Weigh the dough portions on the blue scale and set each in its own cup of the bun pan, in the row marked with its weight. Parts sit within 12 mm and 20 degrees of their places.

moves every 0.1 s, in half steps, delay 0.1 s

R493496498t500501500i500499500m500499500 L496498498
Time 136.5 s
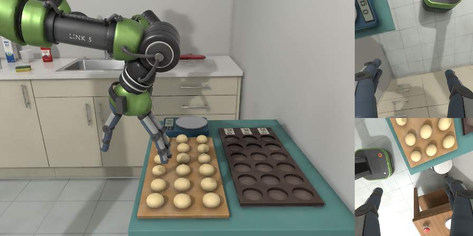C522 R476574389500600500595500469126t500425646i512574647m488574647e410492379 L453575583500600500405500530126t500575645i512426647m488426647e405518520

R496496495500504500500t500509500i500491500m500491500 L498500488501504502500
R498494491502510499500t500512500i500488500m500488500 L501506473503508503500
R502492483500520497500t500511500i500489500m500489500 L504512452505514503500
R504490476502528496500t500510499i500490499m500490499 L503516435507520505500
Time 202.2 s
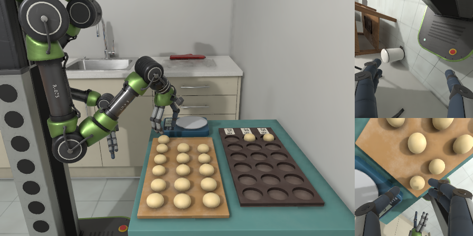C522 R486607492501600500436500423058t500462645i512537646m488537647e410602452 L423660541520576438476565572126t500575645i512426647m488426647e336573564

R490510501
R497506500501500502500
hold
hold
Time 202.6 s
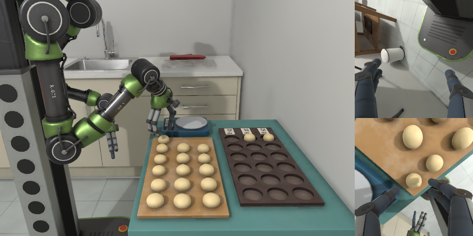C522 R485608492500600500436500423058t500462645i512537646m488537647e408602452 L423660541520576438476565572126t500575645i512426647m488426647e336573564

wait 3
R502502499
hold
hold
R500500500
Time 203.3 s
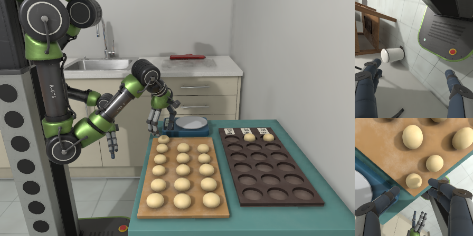C522 R485608492500600500436500423058t500462645i512537646m488537647e408602452 L423660541520576438476565572126t500575645i512426647m488426647e336573564

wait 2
R500514500t500505500i500495500m500495500
R500530500
R500538500i500495500m500495500
R500538500t500504500i500495500m500495500
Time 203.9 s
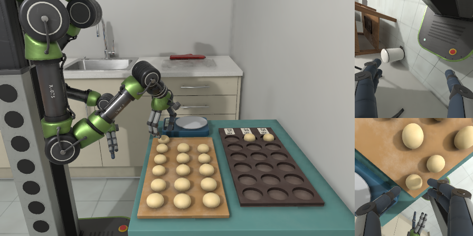C522 R485612492500600500436500423050t500466645i512534646m488534647e406602451 L423660541520576438476565572126t500575645i512426647m488426647e336573564

R500530500t500502500i500498500m500498500
R500520500t500505499i500496499m500495499
R500510500t500501500i500499500m500499500
Rt500504500i500497500m500496500
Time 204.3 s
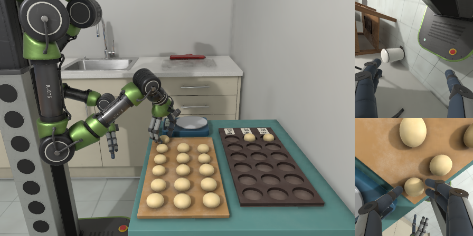C522 R485617492500600500436500423043t500470645i512530646m488530646e404602450 L423660541520576438476565572126t500575645i512426647m488426647e336573564

Rt500500501i500500501m500499500
Rm500499500
Rm500501500
Rt500504500i500496500m500496500
Rt500505500i500494500m500495500
Rt500505500
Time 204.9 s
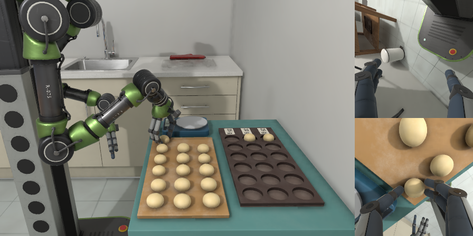C522 R485617492500600500436500423038t500472645i512528647m488527647e404602450 L423660541520576438476565572126t500575645i512426647m488426647e336573564

Rt500499500i500494500m500501500
Rt500503499i500498499m500498499
Rt500507498i500496499m500495499
R500498500t500509497i500496498m500494498
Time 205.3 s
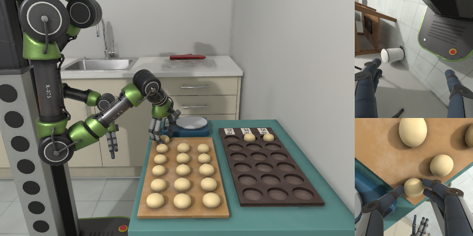C522 R485617492500600500436500423036t500473646i512525647m488526646e404602450 L423660541520576438476565572126t500575645i512426647m488426647e336573564

R500486500t500507498m500496499
R503472503m500495499
R512452514500498500500i500495499
R523440528500496500500m500494499
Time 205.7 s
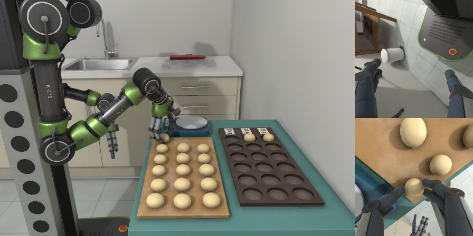C522 R485614492500600500437500423033t500475645i512525646m488525646e407602451 L423660541520576438476565572126t500575645i512426647m488426647e336573564

R541444552500494500500
R557458572498492501500
R569478589498490501500t500506499
R575490596500488500500i500496499
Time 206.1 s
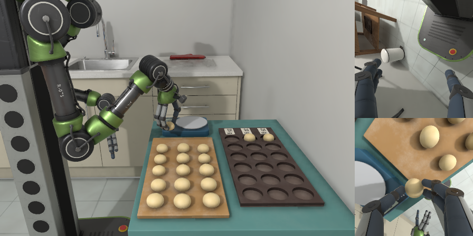C522 R492605500500600500439500421032t500475645i512524646m488524646e419602457 L423660541520576438476565572126t500575645i512426647m488426647e336573564

R576500598502488499500t500507499i500495499m500495499
R572504593502488499500t500507498m500494498
R561516579502490499500i500494498
R546526561502492499500t500507498i500493498m500493498
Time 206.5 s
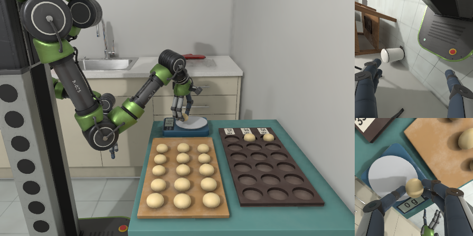C522 R507605520499600499446499416030t500477645i512524646m488524646e438597469 L423660542520576438476565572126t500575645i512426647m488426647e336573564

R528530537
R514526517502498499500
hold
R499506498
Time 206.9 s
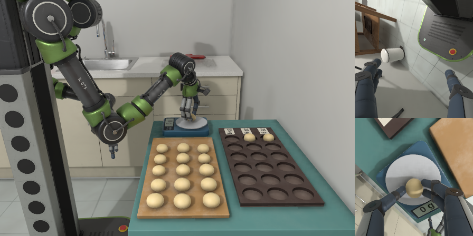C522 R512610526500600499448499414029t500477645i512523646m488523646e440596471 L423660542520576438476565572126t500575645i512426647m488426647e336573564

hold
hold
hold
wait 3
R499498498
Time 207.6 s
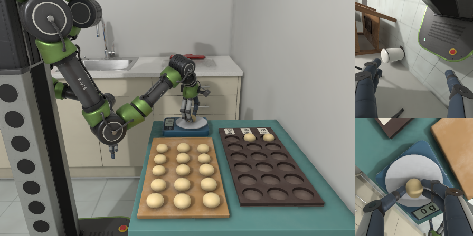C522 R512610526500600500448500414028t500477645i512522646m488523646e440596471 L423660541520576438476565572126t500575645i512426647m488426647e336573564

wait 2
R499500498t500503499i500498499m500497499
R499502498t500499500i500500501m500500501
Rt500498500i500502500m500502500
Rt500497500i500503500m500503500
Rt500496500i500504499m500504499
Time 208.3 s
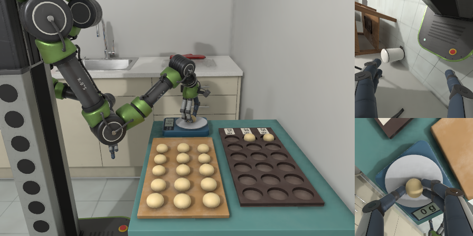C522 R512611526500600500448500414032t500475645i512524646m488525646e439596471 L423660541520576438476565572126t500575645i512426647m488426647e336573564

R499498498i500504500m500504500
Rt500497500i500504500
Rt500497501m500502501
Ri500502501m500502501
hold
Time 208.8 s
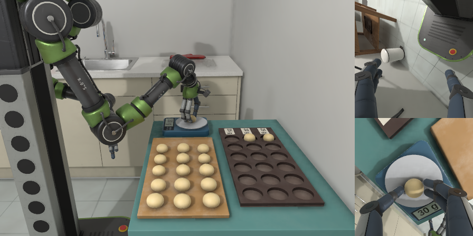C522 R512611526500600500448500414043t500469645i512530646m488530647e440596471 L423660541520576438476565572126t500575645i512426647m488426647e336573564

Rt500499500i500501500m500501500
Ri500501500
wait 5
Rt500505500i500495500m500495500
hold
R499498498t500505500i500495500m500495500
Rt500505500i500495500m500495500
Rt500499500i500495500m500500499
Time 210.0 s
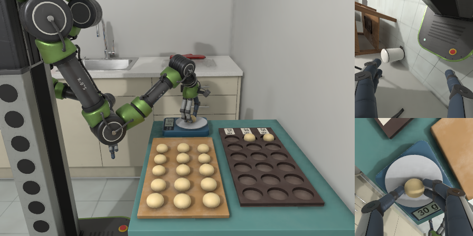C522 R512611526500600500448500414036t500473646i512526647m488526647e440596471 L423660541520576438476565572126t500575645i512426647m488426647e336573564

Rt500503499i500498499m500497499
Rt500507498i500496499m500495499
Rt500511497i500495498m500493498
R500492497t500509497
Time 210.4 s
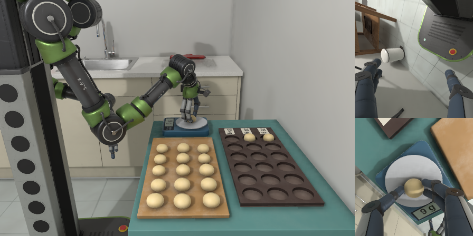C522 R512610526500600500448500414034t500474645i512525647m488525647e440596471 L423660541520576438476565572126t500575645i512426647m488426647e336573564

R505482493i500493498m500492498
R520472481t500508498
R545470460
R569476440
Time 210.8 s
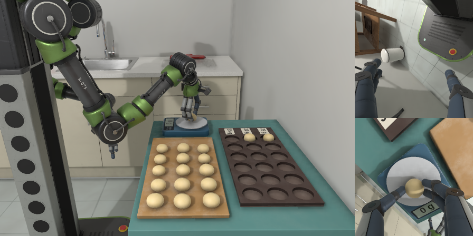C522 R515607524500600500448500414031t500476644i512524646m488524646e443595471 L423660542520576438476565572126t500575645i512426647m488426647e336573564

R585486424
R594492416500498500500
R597496414
R597498414
